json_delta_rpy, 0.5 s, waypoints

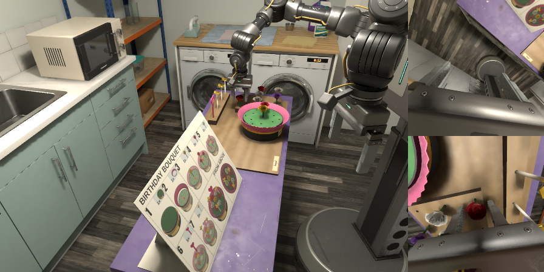R 549 -377 80, -5 -10 -99, 92 -38 -1, 51. L 487 404 348, 0 0 -100, 0 -100 0, 110. Camera 831 872 739, -7 -82 -57, -99 11 -4

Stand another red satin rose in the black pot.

{"right": {"position": {"x": 0.2, "y": -0.1, "z": -0.2}, "grip": 0.22}, "left": {"position": {"x": -0.6, "y": 0.6, "z": -0.4}, "rotation": {"roll": -0.1, "pitch": 0.0, "yaw": 0.0}}}
